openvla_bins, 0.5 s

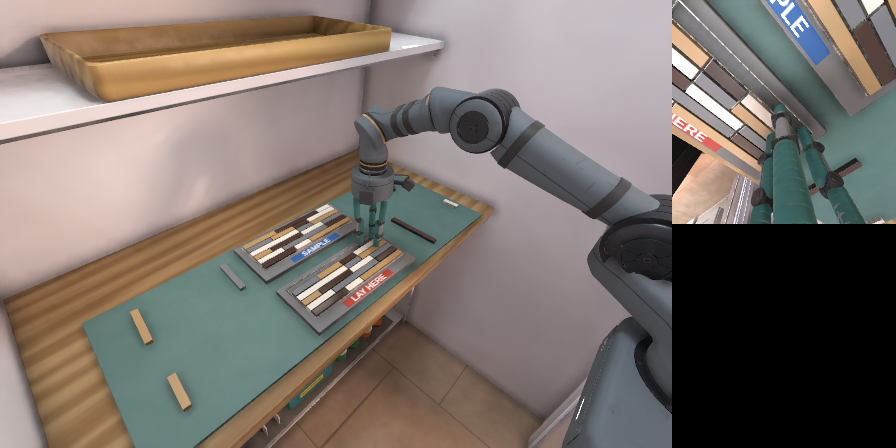R 89 38 890, 2 83 56, -69 -39 60, 34. Camera 612, 4 -79 -61

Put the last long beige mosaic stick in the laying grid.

129 122 123 128 128 128 70
